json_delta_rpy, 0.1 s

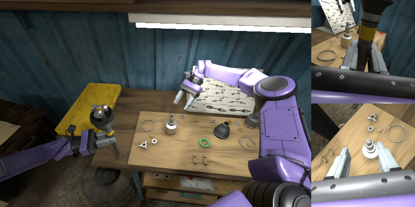R 526 -347 212, -28 67 -69, 94 34 -5, 56. L 491 10 191, -16 -99 0, -99 16 0, 25. Base. Head -23 45. Camera 124 -33 713, 65 -28 -71, -40 -92 0

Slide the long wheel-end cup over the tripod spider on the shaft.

{"right": {"position": {"x": 1.3, "y": -0.1, "z": -8.9}, "rotation": {"roll": 0.6, "pitch": -0.1, "yaw": 0.1}}, "left": {"grip": 0.15}}
